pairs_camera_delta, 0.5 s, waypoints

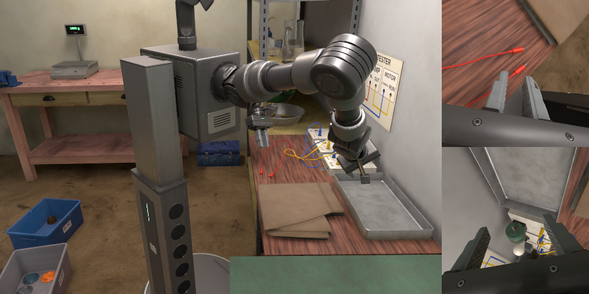R 458 64 1074, 51 36 78, -80 52 28, 77. L 175 -9 1381, 16 96 -23, -81 -1 -59, 22. Base. Camera 672, -3 -91 -41

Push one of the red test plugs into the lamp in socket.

R: position x=+0 y=+0 z=+0 | L: position x=-13 y=+42 z=-1 rotation rx=+4.5 ry=+37.0 rz=-0.5 | base forward=+0 left=+0 turn_left=+0.0
